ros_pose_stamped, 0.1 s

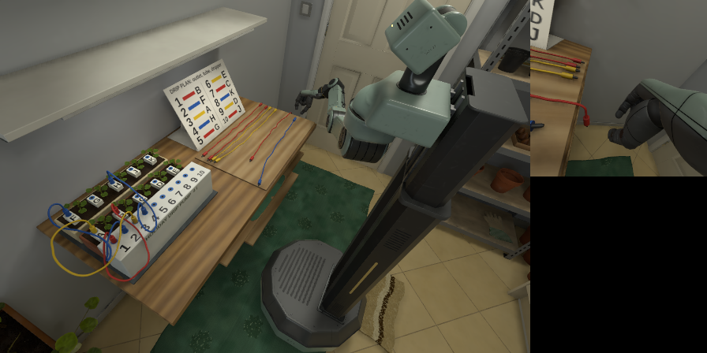R 482 -667 798, 23 16 -96, 90 -42 14, 14, tips 19 33 149, 21 80 150, 8 52 89, -14 48 80. Base. Camera 88 675 1613, 27 -64 -72, -88 -47 9
pose: {position: {x: 0.4823, y: -0.6674, z: 0.7983}, orientation: {x: -0.832, y: -0.537, z: -0.141, w: 0.007}}
gripper: {position: 0.0144}
thumb: {thumb_x: 0.0193, thumb_y: 0.0325, thumb_z: 0.1487}
index: {index_x: 0.0205, index_y: 0.0797, index_z: 0.1501}
middle: {middle_x: 0.0083, middle_y: 0.0524, middle_z: 0.0891}
ring: {ring_x: -0.0136, ring_y: 0.0485, ring_z: 0.0799}
base: {forward: 0.0000, left: 0.0000, turn_left: 0.000}

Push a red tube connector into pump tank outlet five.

pose: {position: {x: 0.4867, y: -0.6574, z: 0.7921}, orientation: {x: -0.828, y: -0.541, z: -0.146, w: 0.025}}
gripper: {position: 0.0139}
thumb: {thumb_x: 0.0192, thumb_y: 0.0332, thumb_z: 0.1484}
index: {index_x: 0.0202, index_y: 0.0795, index_z: 0.1501}
middle: {middle_x: 0.0083, middle_y: 0.0518, middle_z: 0.0891}
ring: {ring_x: -0.0137, ring_y: 0.0484, ring_z: 0.0794}
base: {forward: -0.0001, left: 0.0000, turn_left: 0.000}
